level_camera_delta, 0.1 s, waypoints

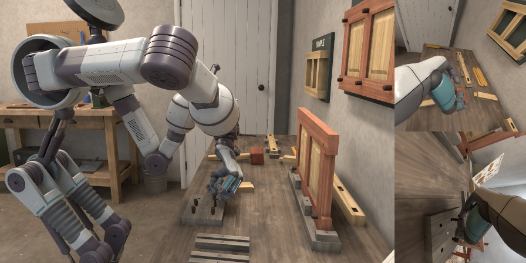R 44 410 855, -57 76 -32, 50 1 -87, 0, tips 24 42 133, 27 69 135, 9 54 89. L 181 207 1336, 69 67 -26, -19 -18 -97, 12, tips 24 -35 133, 26 -81 136, 9 -54 93. Base. Camera 466, -1 22 98, 100 2 0

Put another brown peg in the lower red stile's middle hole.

R500475501499500499500t501506497i501494497m500500495 L500500501500501500501t500500500i500500501m500500499 B500500500
